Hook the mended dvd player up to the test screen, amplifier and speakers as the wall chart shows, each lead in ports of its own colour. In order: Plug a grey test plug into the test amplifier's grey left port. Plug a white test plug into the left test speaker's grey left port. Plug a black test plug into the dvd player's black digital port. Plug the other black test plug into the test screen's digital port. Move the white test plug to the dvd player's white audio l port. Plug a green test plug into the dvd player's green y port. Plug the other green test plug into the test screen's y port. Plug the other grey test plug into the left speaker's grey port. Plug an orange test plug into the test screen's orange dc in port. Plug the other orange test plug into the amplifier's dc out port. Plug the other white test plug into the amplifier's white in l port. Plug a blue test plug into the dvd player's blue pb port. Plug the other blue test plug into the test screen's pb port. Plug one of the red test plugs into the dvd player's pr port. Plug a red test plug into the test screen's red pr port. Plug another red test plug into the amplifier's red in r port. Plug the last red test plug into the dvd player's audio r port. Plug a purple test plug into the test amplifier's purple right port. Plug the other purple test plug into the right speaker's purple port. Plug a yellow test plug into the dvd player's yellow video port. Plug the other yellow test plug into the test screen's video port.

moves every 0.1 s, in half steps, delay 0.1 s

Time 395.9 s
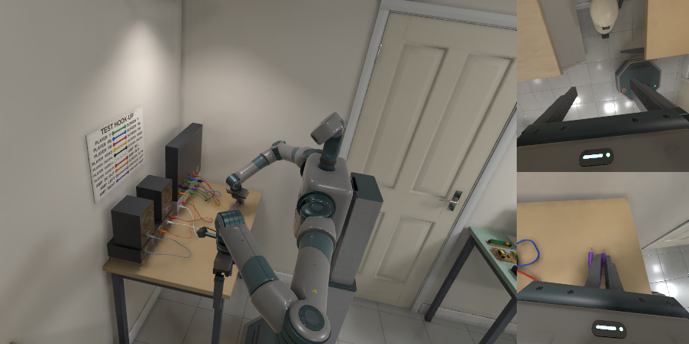C527 R511780673524583550590500457010e559684680 L497706429500600500517500599128e543652359

R496416497500496500500
R491386492502492500500
R483366483502484498500e500448512
R470352474504476499500e488446508
R461348465505468497500
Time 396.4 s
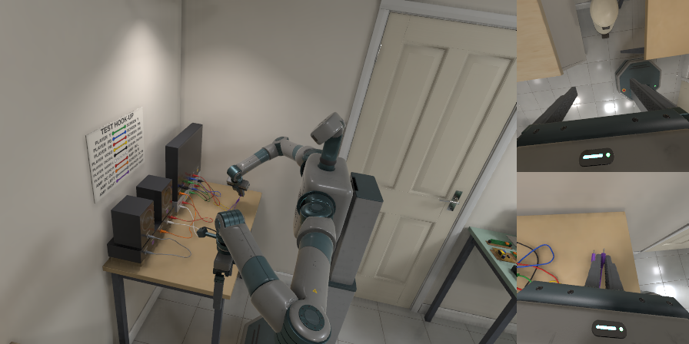C527 R508759671520583552593500463010e561675682 L497706430500600500517500599128e543651359

R458348462507464497500
R456348460507462497500
R460352464507462497500e464434498
R463358467506464499500e466416498
R466362472504466499500e470396499
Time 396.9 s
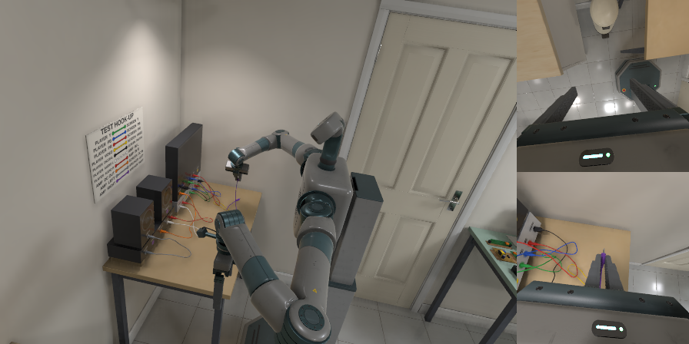C527 R499728663506581559599500489010e555663683 L497706429500600500517500599128e543652359

R470358472504468499500e480390497
R472350475504466499500e485386491
R476344475504466499500e495390491
R477340478506466501500e506392491
R481338480506466501500e512396488
